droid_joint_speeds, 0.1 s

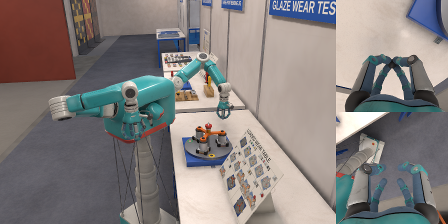R joints 98 90 -69 121 -62 98 -12, 343 -330 333, 0 0 -100, -40 -92 0, 38, tips 0 -26 123, 26 0 123, 0 26 123, -25 0 123. L joints 38 113 -60 125 -83 61 -40, 284 498 120, -1 1 -100, 43 -90 -1, 9, tips 0 12 120, 11 0 120, 0 -11 120, -11 0 120. Torso joints 493. Base. Camera 1217 -1003 897, -64 66 -38, 73 69 -4

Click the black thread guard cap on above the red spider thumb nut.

[0.00, 0.00, 0.00, 0.00, 0.00, 0.00, 0.00, 0.70, 0.000, 0.000, 0.000, 0.000, 0.000, 0.000, 0.000, 0.000, 0.000, 0.000, 0.000, 0.000, 0.42, -0.34, 0.52, 0.30, 0.14, 0.78, 0.74, 1.00, 0.000, 0.000, 0.000, 0.000, 0.000, 0.000, 0.000, 0.000, 0.000, 0.000, 0.000, 0.000, 0.000, 0.000, 0.000, 0.00]
